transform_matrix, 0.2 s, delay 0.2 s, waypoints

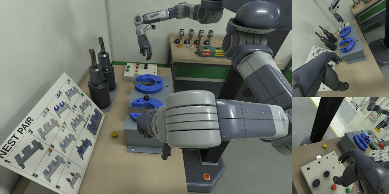R 408 -326 144, 1 1 -100, -44 90 1, 52, tips 15 13 124, 24 80 125, 6 80 126, -10 41 66, -21 40 59. L 345 477 291, 0 0 -100, -34 94 0, 73, tips 14 -3 124, 24 -90 125, 6 -91 125, -10 -40 66, -21 -39 60. Base. Camera 379 738 656, 1 -77 -64, -100 -5 3
right matrix: -0.895 -0.445 0.009 0.408 -0.445 0.895 0.014 -0.326 -0.014 0.009 -1.000 0.144; gripper: 0.052; thumb: 0.015 0.013 0.124; index: 0.024 0.080 0.125; middle: 0.006 0.080 0.126; ring: -0.010 0.041 0.066; little: -0.021 0.040 0.059
left matrix: -0.940 -0.341 -0.001 0.345 -0.341 0.940 -0.002 0.477 0.002 -0.001 -1.000 0.291; gripper: 0.073; thumb: 0.014 -0.003 0.124; index: 0.024 -0.090 0.125; middle: 0.006 -0.091 0.125; ring: -0.010 -0.040 0.066; little: -0.021 -0.039 0.060
base: 0.000 0.000 0.000

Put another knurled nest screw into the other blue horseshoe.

right matrix: -0.767 -0.642 -0.005 0.408 -0.642 0.767 0.002 -0.339 0.002 0.005 -1.000 0.079; middle: 0.006 0.081 0.125; little: -0.022 0.039 0.058
left matrix: -0.944 -0.330 -0.004 0.346 -0.330 0.944 0.000 0.478 0.004 0.001 -1.000 0.291; index: 0.024 -0.091 0.126; ring: -0.010 -0.041 0.066
base: 0.000 0.000 -0.001
